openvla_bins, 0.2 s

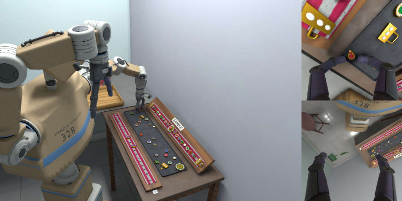R -164 7 818, -2 87 48, 22 -47 86, 126, tips 0 -74 146, 0 74 147. L -78 65 1795, -2 87 49, -38 44 -81, 26, tips 0 21 130, 0 -21 130. Base. Camera 947, 2 -87 -49

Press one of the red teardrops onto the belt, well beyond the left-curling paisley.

128 128 128 128 128 128 255 128 128 128 128 128 128 128 128 128 128 128 128 42 128 124 129 128 132 128 128 128 128
